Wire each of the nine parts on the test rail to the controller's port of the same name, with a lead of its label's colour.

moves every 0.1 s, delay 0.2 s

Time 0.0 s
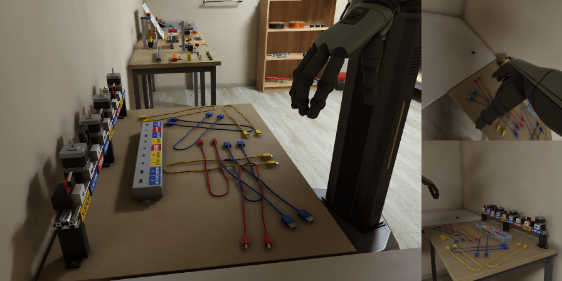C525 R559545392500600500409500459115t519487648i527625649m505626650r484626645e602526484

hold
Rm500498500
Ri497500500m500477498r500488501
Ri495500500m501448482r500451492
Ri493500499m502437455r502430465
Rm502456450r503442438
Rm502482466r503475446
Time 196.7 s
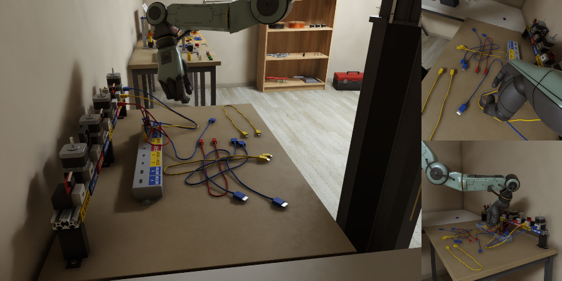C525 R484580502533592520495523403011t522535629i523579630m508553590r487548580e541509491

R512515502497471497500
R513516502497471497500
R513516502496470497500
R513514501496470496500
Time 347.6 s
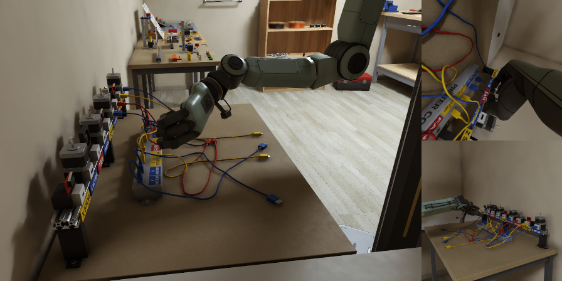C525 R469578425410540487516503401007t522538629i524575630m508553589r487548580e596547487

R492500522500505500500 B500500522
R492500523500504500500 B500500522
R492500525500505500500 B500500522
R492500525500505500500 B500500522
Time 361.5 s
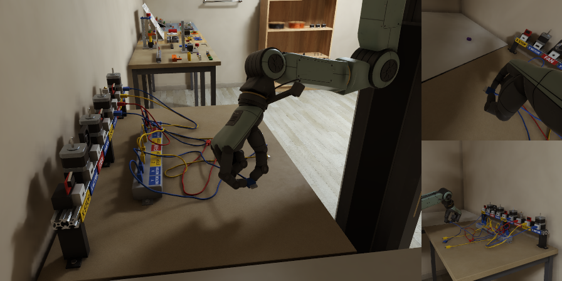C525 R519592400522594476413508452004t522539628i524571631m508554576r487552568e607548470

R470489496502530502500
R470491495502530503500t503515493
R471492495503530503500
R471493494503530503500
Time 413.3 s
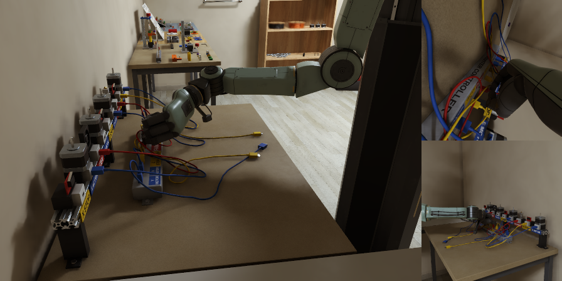C525 R455587449407536490513504401000t522547628i525564630m508553586r487549576e585548470

R501506500i502486492
R501508501t502515491i501485490r500501498
R501509501m500500499
R501510500t503516491i503484490
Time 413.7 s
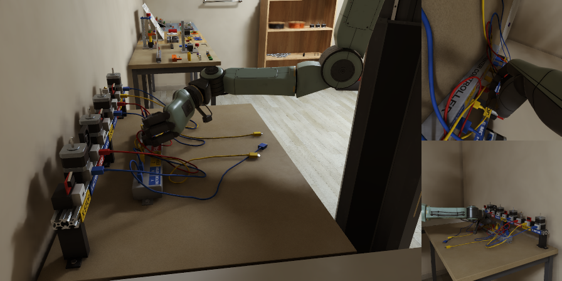C525 R455587449407536490513503401000t522547629i526564631m508553582r487550573e585548470

R501512500
R502513500t504517490i504483489r500500499
R501514499
R501515499
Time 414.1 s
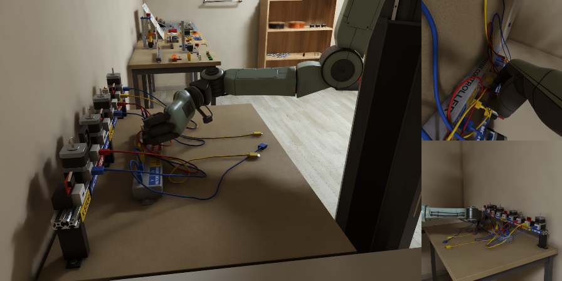C525 R455588450407535490512503401000t521548628i525564631m508553581r487550572e585548470

Rt504518489i504482488m500500499
R501514499
Rt504520488i504481487r500501499
hold
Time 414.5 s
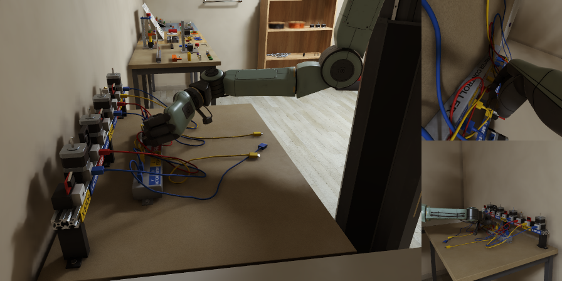C525 R455589450407535490512503401000t521548628i525564631m508553580r487550571e585548470

Rt505520487i505480486m500501499
R503512500
R503513501t505521486i505479485m500500499r500500499
R503514501
R504514501t505522486i505478485m500500499
R504515502
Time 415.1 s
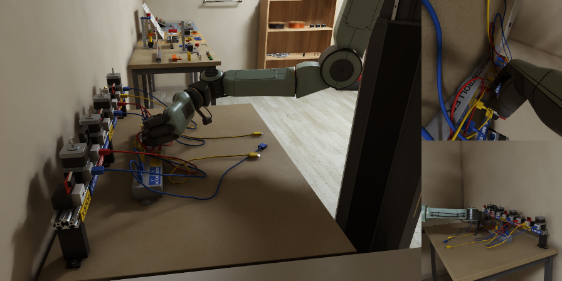C525 R455589450407535489512503401000t521548628i525564631m508553579r487551570e585548470

Rt505523484i505477483
hold
Rt506524484i506475482m500500499r500500499
hold
Rt506525483i506474481
R503514501
R501507500t505518488i504482487m500500502r500500502
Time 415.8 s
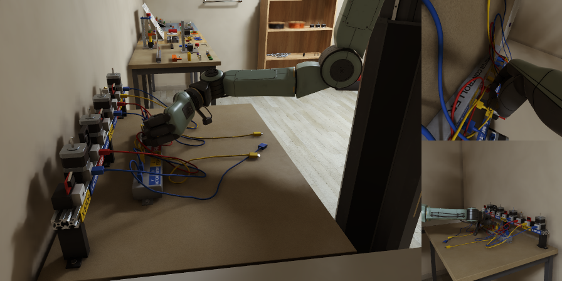C525 R455589450407535489512503401000t521549629i525564631m508553577r487551569e585548470

R500501500t503503496i501496495m500499506r500499506
R500500500t502492500i499508499m499499510r500498510
R500500500t502490500i499509499r500498508
R501498500t501490501i499509501m500500506r500499505
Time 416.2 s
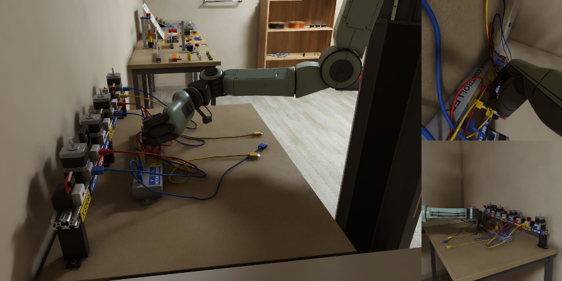C525 R455589450407536490512503401000t521548628i525565630m508553582r487550573e585548470

R501497500t500496501i499507501
R502498500
R505497500t500501500i500501500
R512492501i500498500
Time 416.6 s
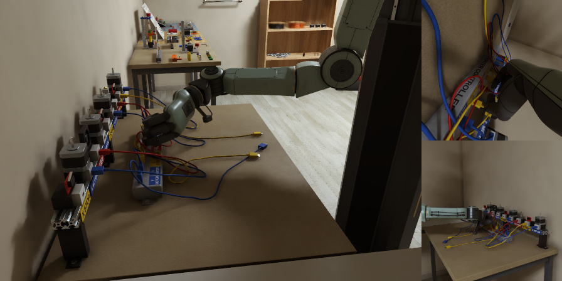C525 R455588450407536490513503401007t522538629i524575630m508552589r487548580e585548470

R517487502i500497500
R522484502
R522482502
R517486502
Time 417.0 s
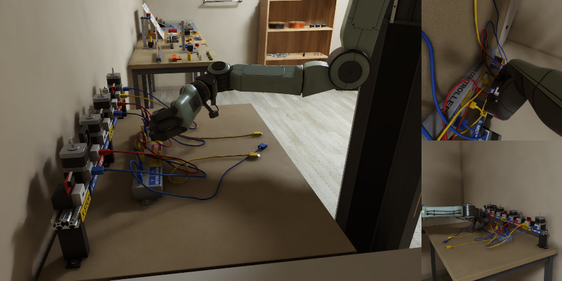C525 R461584451407536490513504401005t522539629i524574631m508552590r487548580e590548469

R510492501
R504496500
R501498500
hold
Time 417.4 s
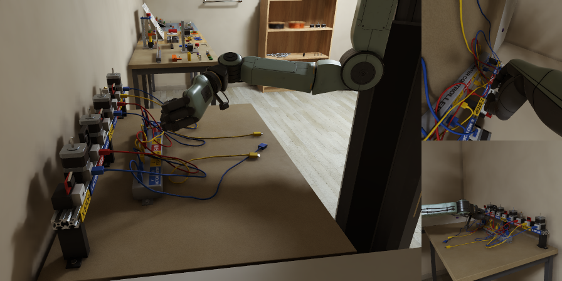C525 R468578451407536490513504401005t522539629i524573631m508552590r487548580e598549467

hold
R496502494
R491505487500500499500
R485509479500500498500
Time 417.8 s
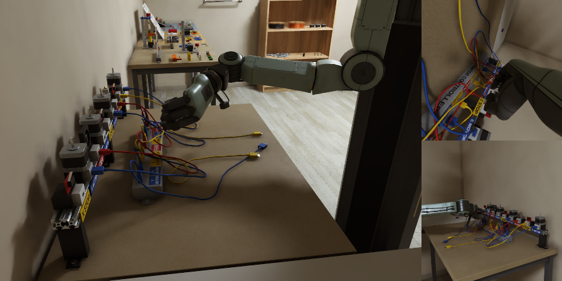C525 R468578451407536490512504401005t522539629i524573631m508552590r487548580e598549467

R480513476500500498500
R480517481
R483519489500500499500
R488514495
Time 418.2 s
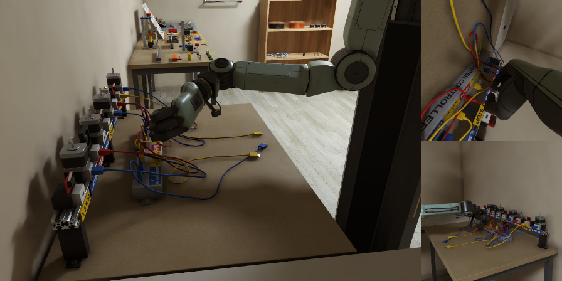C525 R460583442408538490512503401005t522539629i524573631m508552590r487548580e593549468

R494508499
R498504500
hold
hold
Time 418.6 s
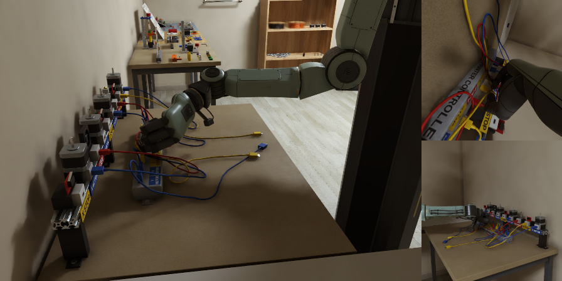C525 R456588440408539490512503401005t522539629i524573631m508552590r487548580e587548468

R500501499
R501501499i500498500
Rt500503500i501495500
Rt500504500
Rt500504500i501495500
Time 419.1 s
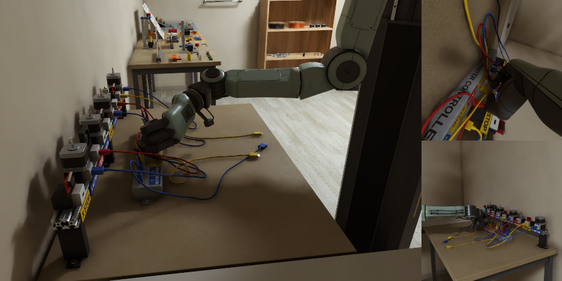C525 R456588440408539490512503401004t522539629i524572631m508552590r487548580e587548468

Rt500504500i500495500
Rt500504500i500495500
Rt500504500i501494500
Rt500500499i501494499
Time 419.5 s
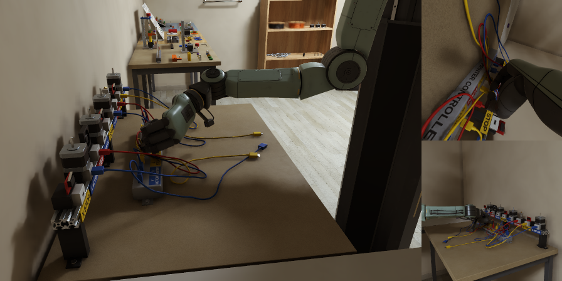C525 R456588440408539490512503401000t522544629i525567631m508552590r487548580e587548468

Rt500501499i500498499
Rt501507497i501494496m500500498r500500498
Rt501506498i501495497
R500502500m500500497r500500498
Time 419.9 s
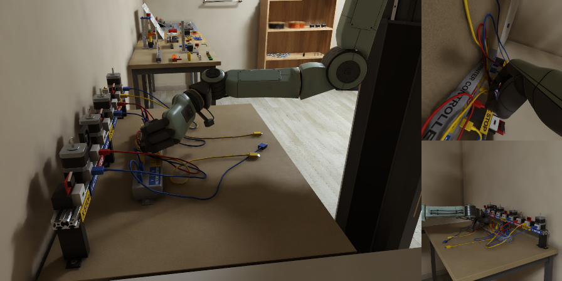C525 R456588440408539490512503401000t522544629i525564632m508552589r487548580e587548468

R500503500t500504498i501495497r500500498
R500504500i501494497m500500498r500501498
R501505500t500505497i501494496m500500498r500501498
R501506500i501493496
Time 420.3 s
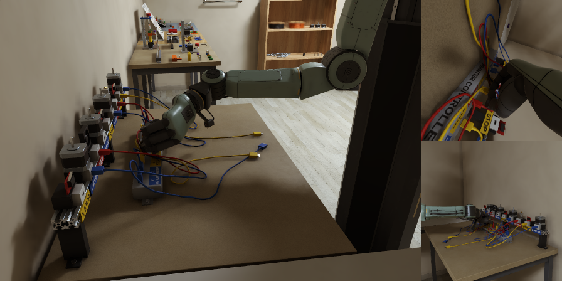C525 R456588440408539490512503401000t523547628i525563631m508552586r487548577e587548468

R501508500t501506497r500500499
R501509500i502492496
R501510500t501507497i502491495m500500499
R501511500r500500499
